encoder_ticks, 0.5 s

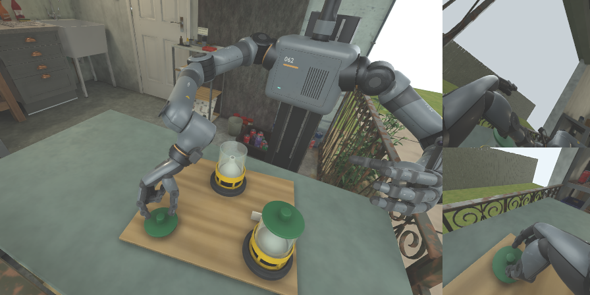R joints 71 35 -63 58 -136 65 -77, 764 -97 850, 29 34 -90, 64 -76 -8, 23, tips 17 19 124, 26 74 125, 6 44 75, -13 40 66. L joints -2 64 -9 111 11 21 124, 574 253 1072, 29 -96 -1, -88 -26 -39, 96, tips 17 13 122, 29 -106 124, 6 -107 125, -18 -107 121. Torso joints 576. Camera 947 170 1286, -69 -41 -60, -57 82 9
2861,2451,1331,2712,497,2783,1173,23,17,19,124,26,74,125,6,44,75,-13,40,66,2024,2772,1948,3314,2169,2283,3456,96,17,13,122,29,-106,124,6,-107,125,-18,-107,121,576

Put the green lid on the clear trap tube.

2858,2433,1326,2687,490,2768,1173,13,17,27,124,26,66,125,6,44,75,-13,40,67,2024,2772,1948,3314,2169,2283,3456,96,17,13,122,29,-106,124,6,-107,125,-18,-107,121,576
